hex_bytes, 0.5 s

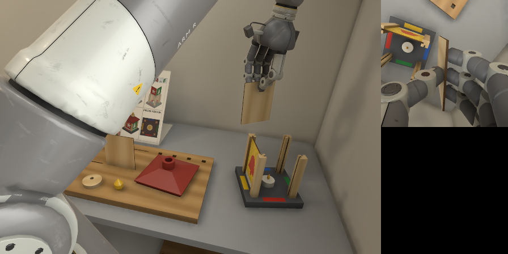R 216 217 714, -12 99 8, -31 -11 94, 0, tips 0 -11 176, 30 10 178, 0 9 178, -30 9 178. Camera 537, 2 46 89, 100 -5 0

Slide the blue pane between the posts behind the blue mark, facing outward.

6647207517BB826B14FFA800800800800800800800800800800800800
